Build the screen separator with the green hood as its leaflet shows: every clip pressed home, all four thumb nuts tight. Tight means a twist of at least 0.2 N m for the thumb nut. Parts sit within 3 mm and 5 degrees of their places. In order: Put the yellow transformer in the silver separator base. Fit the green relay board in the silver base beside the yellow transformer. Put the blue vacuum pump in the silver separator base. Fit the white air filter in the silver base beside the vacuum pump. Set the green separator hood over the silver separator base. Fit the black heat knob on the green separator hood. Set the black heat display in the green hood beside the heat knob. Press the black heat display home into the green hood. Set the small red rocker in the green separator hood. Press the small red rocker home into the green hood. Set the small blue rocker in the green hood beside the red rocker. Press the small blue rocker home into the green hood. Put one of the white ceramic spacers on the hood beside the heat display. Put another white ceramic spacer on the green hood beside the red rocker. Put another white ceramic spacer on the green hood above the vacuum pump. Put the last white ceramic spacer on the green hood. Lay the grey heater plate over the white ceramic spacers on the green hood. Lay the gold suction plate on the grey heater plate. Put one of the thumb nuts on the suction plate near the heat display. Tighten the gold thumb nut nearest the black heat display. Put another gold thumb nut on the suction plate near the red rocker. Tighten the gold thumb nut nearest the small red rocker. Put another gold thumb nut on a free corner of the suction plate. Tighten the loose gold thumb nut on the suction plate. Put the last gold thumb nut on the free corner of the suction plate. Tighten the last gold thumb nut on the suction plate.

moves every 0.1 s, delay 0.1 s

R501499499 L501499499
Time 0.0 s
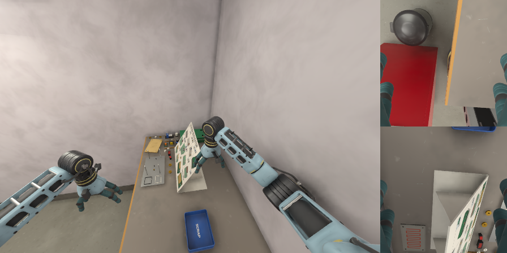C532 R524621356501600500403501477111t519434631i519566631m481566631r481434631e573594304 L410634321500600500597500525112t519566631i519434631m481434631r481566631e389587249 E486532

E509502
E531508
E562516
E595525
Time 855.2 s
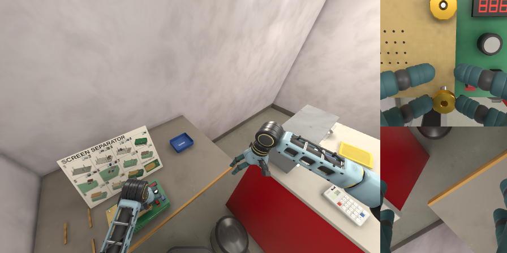C543 R565631322500600500400500500111t519434631i519566631m481566631r481434631e617578266 L451668299491599512581500559015t519516607i519485607m481482608r481519608e445621217 E500543

hold
L499500499
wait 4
L499500499
L499501499
L499502499
L499502499
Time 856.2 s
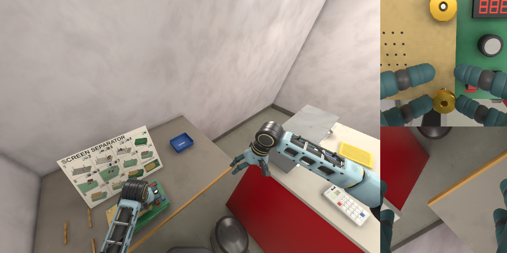C543 R565631322500600500400500500111t519434631i519566631m481566631r481434631e617578266 L450669299491599512581500559015t519516607i519485607m481482608r481519608e445621217 E500543

L499502499
hold
L500502499
hold
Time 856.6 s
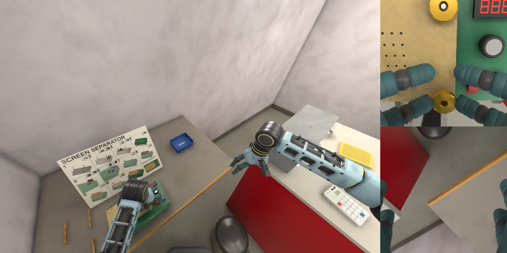C543 R565631322500600500400500500111t519434631i519566631m481566631r481434631e617578266 L450669299491599512581500559015t519516607i519485607m481482608r481519608e445621217 E500543

L500502499
hold
L499502498
hold
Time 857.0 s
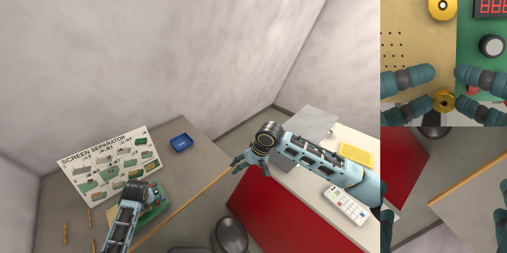C543 R565631322500600500400500500111t519434631i519566631m481566631r481434631e617578266 L451670299491599512581500559015t519516607i519485607m481482608r481519608e445621217 E500543

hold
hold
hold
hold
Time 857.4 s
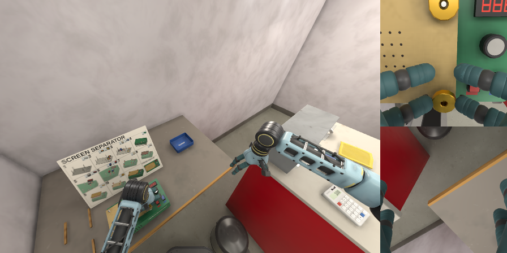C543 R565631322500600500400500500111t519434631i519566631m481566631r481434631e617578266 L450670299491599512581500559015t519516607i519485607m481482608r481519608e445621217 E500543

hold
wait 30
L499500500
hold
L499501500
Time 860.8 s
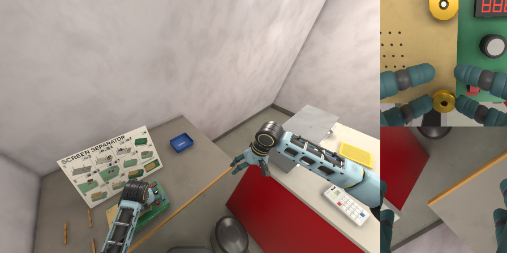C543 R565631322500600500400500500111t519434631i519566631m481566631r481434631e617578266 L450670299491599512581500559015t519516607i519485607m481482608r481519608e445621217 E500543

hold
L499501499
L499501499
L499502499
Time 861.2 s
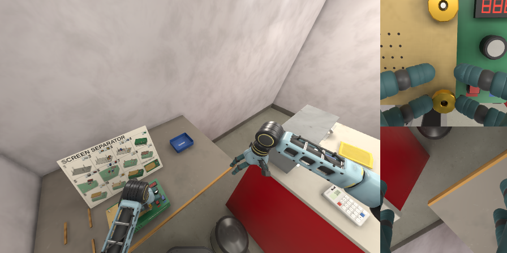C543 R565631322500600500400500500111t519434631i519566631m481566631r481434631e617578266 L450671299491599512581500559015t519516607i519485607m481482608r481519608e445621217 E500543

L499499499
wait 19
Lm500503498
L500500499500502500500i500501500m500504498r500497498
L501500500499510500500
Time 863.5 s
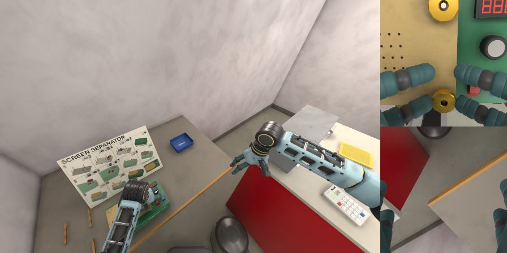C543 R565631322500600500400500500111t519434631i519566631m481566631r481434631e617578266 L450671299491599512581500559015t519516607i519485607m481482608r481519608e445621217 E500543

L503500501499522499500
L505500502499538499500
L508500502499552499500e461500509
L509500501499561499500r500497499
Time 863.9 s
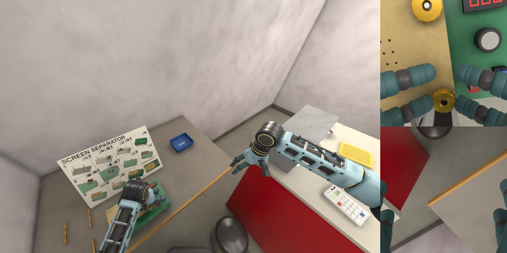C543 R565631322500600500400500500111t519434631i519566631m481566631r481434631e617578266 L451671299494599513591500541014t519516607i519486607m481482608r481518608e441622218 E500543

L510500500499565499500
L510500497498566499500
L510500495498566500500
L509500493499566500500e457489522
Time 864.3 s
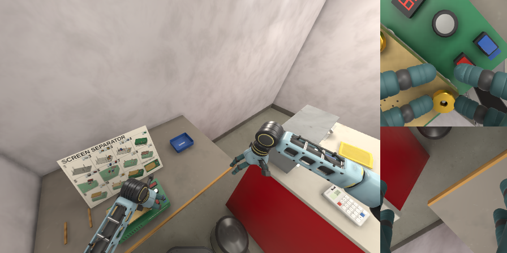C543 R565631322500600500400500500111t519434631i519566631m481566631r481434631e617578266 L455671300504599512593500464014t519516607i519486607m481483608r481518608e424620223 E500543

L507500491499567500500
L505500490499567500500
L504501489498566500500
L503501488499566500500
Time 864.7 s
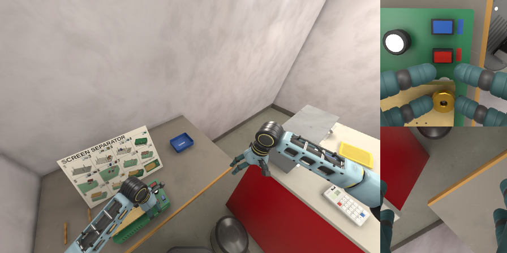C543 R565631322500600500400500500111t519434631i519566631m481566631r481434631e617578266 L458671297509599506544501410014t519516607i519486607m481482608r481518608e411616230 E500543

L501500488499566500500
L499500488499566500500
L497500488499566501500
L495500489500566501500
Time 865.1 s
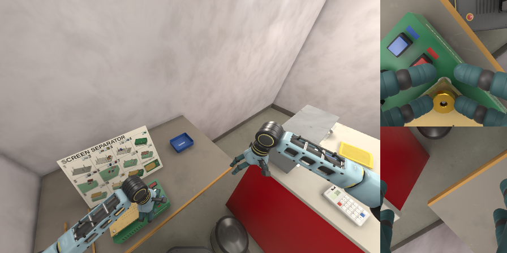C543 R565631322501600500400501500111t519434631i519566631m481566631r481434631e618578266 L458671294509600497472500404014t519516607i519486607m481483608r481518608e403611238 E500543

L493500490500567500500
L492500491499567500500
L490500493499566500500m500503498
L489500494499566500500
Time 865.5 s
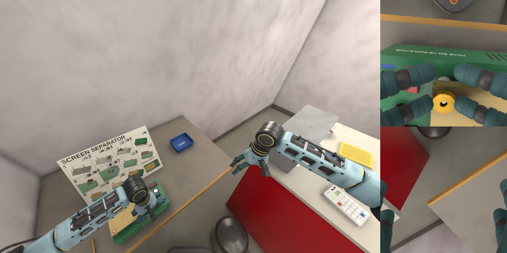C543 R565631322501600500400501500111t519434631i519566631m481566631r481434631e617578266 L456671291504600492414500449014t519516607i519486607m481483608r481518608e397606244 E500543

L489500496499566500500
L489500499500566500500
L488500501500566500500
L489499503500566500500
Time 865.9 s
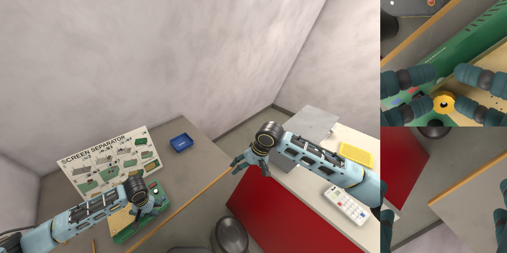C543 R565631322501600500400501500111t519434631i519566631m481566631r481434631e617578265 L453671290498600491401500512014t519516607i519486607m481483608r481518608e394602248 E500543

L490499505499567500500
L492499507499567500500
L494500508500567500500
L496500509500566500500
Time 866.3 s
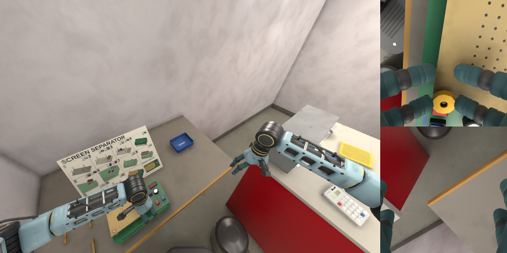C543 R565631322501600500400501500111t519434631i519566631m481566631r481434631e617578266 L450671292492600494443500582014t519516607i519486607m481483608r481518608e392597254 E500543

L497499509500564500500
L499499508500556500500
L500500507500544500500
L500500504500528500500
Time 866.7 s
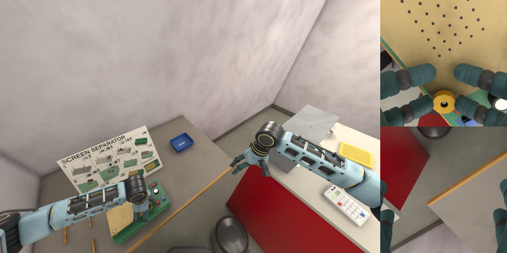C543 R565631322501600500400501500111t519434631i519566631m481566631r481434631e618578266 L449671295490600500501500600014t519516607i519486607m481483608r481518608e391594257 E500543

hold
hold
hold
hold
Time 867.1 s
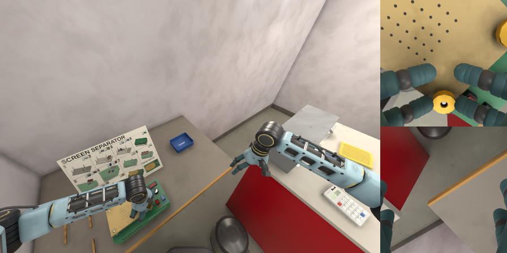C543 R565631322501600500400501500111t519434631i519566631m481566631r481434631e617578266 L449671296491600502525500597014t519516607i519486607m481483608r481518608e391593258 E500543

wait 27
Lt500501500i500498501m500501499r500499499
Lt500504501i500494502m500497500r500502500
Lt500506502i500492502m500495501r500504501
Li500493502m500495501r500504501
Lt500503501
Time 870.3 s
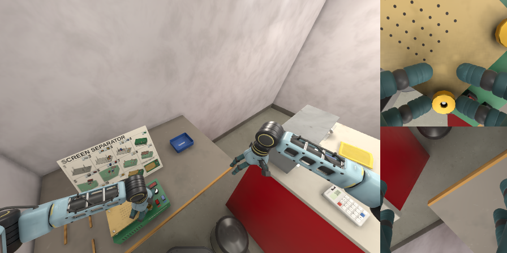C543 R565631322501600500400501500111t519434631i519566631m481566631r481434631e617578266 L449671296491600502525500597024t519520609i519481608m481480608r481521608e391593258 E500543

L500499499500499500500
L500499497500489500500
L500500495500477500500
L500500491500459500500
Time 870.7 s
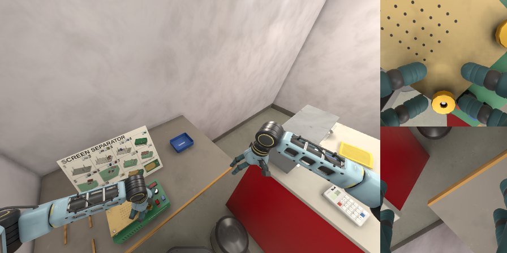C543 R565631322501600500400501500111t519434631i519566631m481566631r481434631e617578266 L449671296491600501519500598028t519522609i519478609m481477609r481523609e391594258 E500543

L501500489501445500500
L502499488500435500500
L504499488500431500500
L506500490500429500500
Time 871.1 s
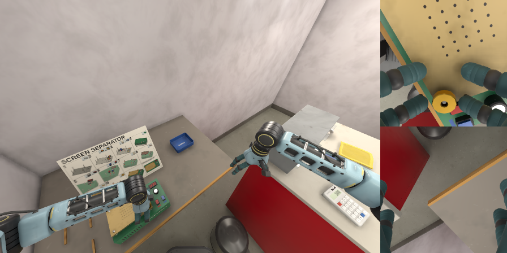C543 R565631322500600500400500500111t519434631i519566631m481566631r481434631e617578266 L449671293492600496460500592028t519522609i519478609m481477609r481523609e391597254 E500543

L508500491500429500500
L509500493500429501500e509516484
L510500494500429500500
L511500497500429500500
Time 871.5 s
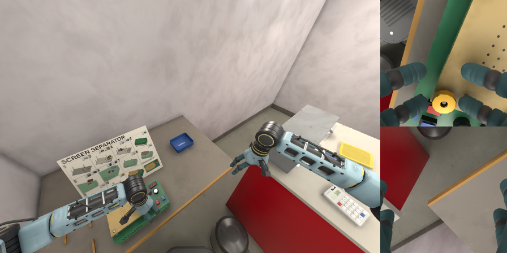C543 R565631322501600500400501500111t519434631i519566631m481566631r481434631e617578266 L452671291496600492411500545028t519522609i519478609m481477609r481523609e393600251 E500543

L511500499500429500500
L511500501500429500500
L510500503500429500500
L509499506500429500500
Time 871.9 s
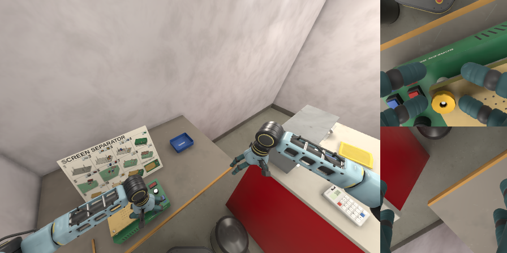C543 R565631322500600500400500500111t519434631i519566631m481566631r481434631e617578266 L456671291504600491409500458028t519522609i519478609m481477609r481523609e397606244 E500543

L507499508500429500500
L505500509500429500500
L503500510500429500500
L501500510500429501500
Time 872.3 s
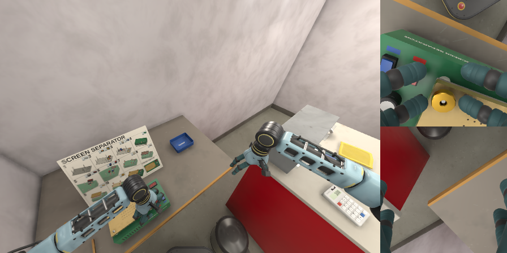C543 R565631322500600500400500500111t519434631i519566631m481566631r481434631e617578266 L458671294509600496467499406028t519522609i519478609m481477609r481523609e403611237 E500543

L499500510501429501500
L497500509501429501500
L495499509501429501500
L492499508501429501500
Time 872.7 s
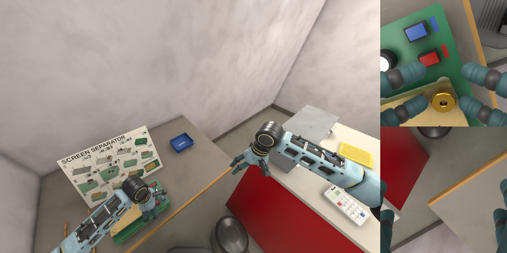C543 R565631322500600500400500500111t519434631i519566631m481566631r481434631e617578266 L457671297509600503545499411029t519522609i519478609m481477609r481523609e413617230 E500543

L491499507500429501500
L490500505501429501500
L489500503500429501500
L489500500501429501500
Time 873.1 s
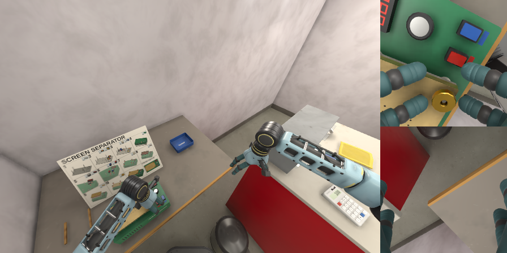C543 R565631322501600500400501500111t519434631i519566631m481566631r481434631e617578266 L455671300504600508595499470029t519522609i519478609m481477609r481523609e426621224 E500543

L489500498500430501500
L490500496500440501500
L492500496500452501500
L495500497500470502500
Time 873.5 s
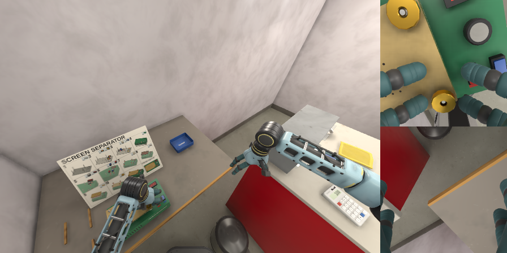C543 R565631322501600500400501500111t519434631i519566631m481566631r481434631e617578266 L452671299498600508593499536029t519522609i519478609m481477609r481523609e438622220 E500543

L498500498
hold
hold
hold
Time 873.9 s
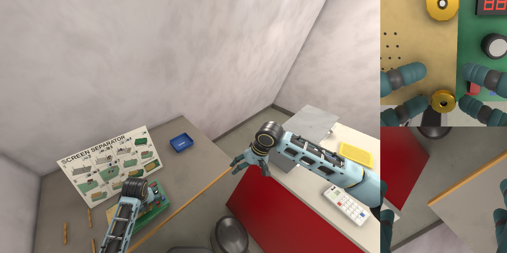C543 R565631322500600500400500500111t519434631i519566631m481566631r481434631e617578266 L451671299494600507581500559029t519522609i519478609m481477609r481523609e444622219 E500543

hold
Lt500495500i500505500m500510500r500495500
hold
Lt500495500i500505500m500505500r500495500
Lt500495500i500505500m500499500r500495500
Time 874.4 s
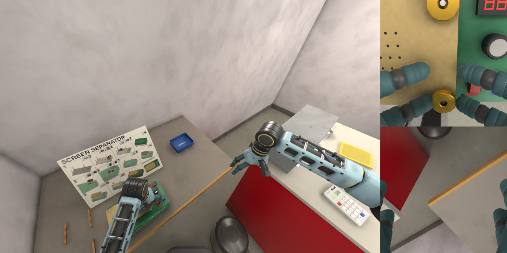C543 R565631322500600500400500500111t519434631i519566631m481566631r481434631e617578266 L451671299494600507581501559021t519518609i519481609m481483610r481519609e444622219 E500543

Lt500495500i500505500r500501500
Lt500499499i500502499m500504498r500497498
Lt500500498i500503497m500508496r500495497
Lt500500498r500495497
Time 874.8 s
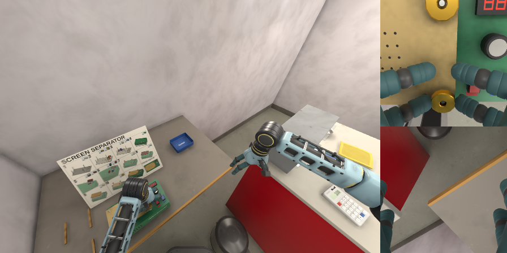C543 R565631322500600500400500500111t519434631i519566631m481566631r481434631e617578266 L451671299494600507581501559012t519515608i519486608m481482609r481518609e444622219 E500543

hold
hold
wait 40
L500500500500505500500e492500501
L502500501500515500500
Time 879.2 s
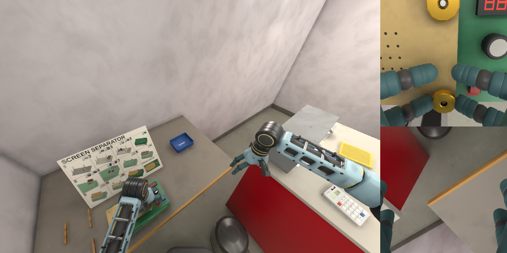C543 R565631322500600500400500500111t519434631i519566631m481566631r481434631e617578266 L451671299494600507581500559010t519514607i519487606m481483609r481518609e444622219 E500543

L504500502500530500500
L507500502500546499500
L509500501500557499500
L510500500500563499500e456496512
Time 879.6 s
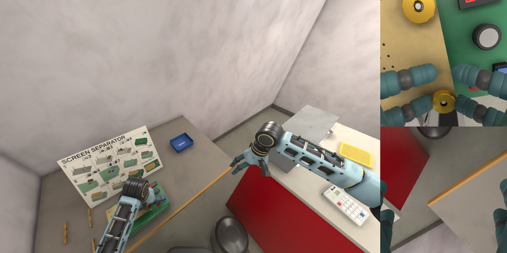C543 R565631322500600500400500500111t519434631i519566631m481566631r481434631e617578266 L452672300497600509596501527010t519514607i519487606m481483609r481518609e435622221 E500543

L511500498500565499500
L510500496500566499500
L510500494500566499500
L509499493500566499500
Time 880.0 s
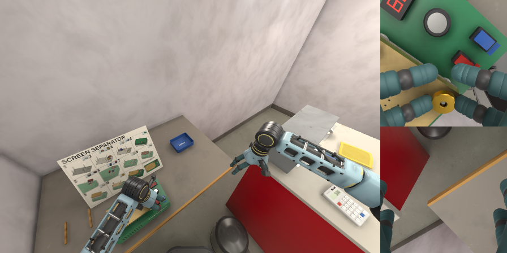C543 R565631322501600500400501500111t519434631i519566631m481566631r481434631e618578266 L456672299504600508589500455010t519514607i519487606m481483609r481518609e421620226 E500543

L507499491500566499500
L505499490499566499500
L504499488499566500500
L502499488499566500500
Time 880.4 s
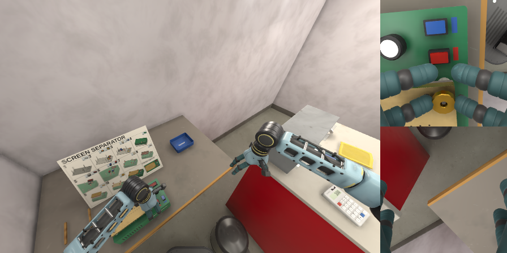C543 R565631322501600500400501500111t519434631i519566631m481566631r481434631e618578266 L458672297508600504544500410010t519514607i519487606m481483609r481518609e412617230 E500543

L500499488499566499500
L497499488499566499500
L495499488500566499500
L494499489500566500500
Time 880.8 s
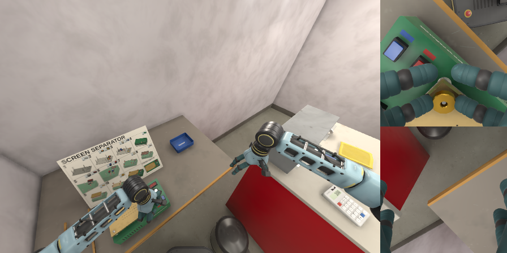C543 R565631322501600500400501500111t519434631i519566631m481566631r481434631e618578265 L458672293509600496462500407010t519514607i519487606m481483609r481518609e402610239 E500543

L493500490500566500500
L491500492499566500500
L490500494499566500500
L489500496499566500500
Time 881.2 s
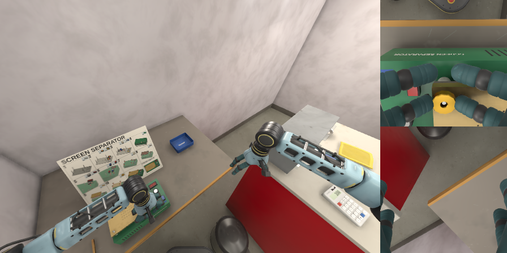C543 R565631322501600500400501500111t519434631i519566631m481566631r481434631e618578265 L456672291505600492414500449010t519514607i519487606m481483609r481518609e398606243 E500543

L489500498500566500500
L488500500500566500500
L489499502500566500500
L490499503500567500500
